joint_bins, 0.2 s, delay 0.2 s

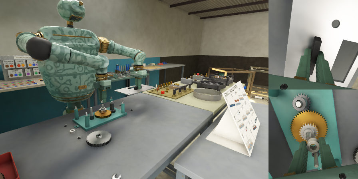R joints 91 13 -105 105 -126 91 -20, 375 -4 114, 1 0 -100, 100 -4 1, 22. L joints 66 61 -70 119 111 -111 0, 399 282 142, 0 0 -100, -100 3 0, 11. Torso joints 368. Base. Camera 1049 -484 399, -64 72 -26, 74 67 1

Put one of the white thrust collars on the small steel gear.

128 128 128 128 128 128 129 32 128 128 128 128 128 128 128 1 128 128 128 128
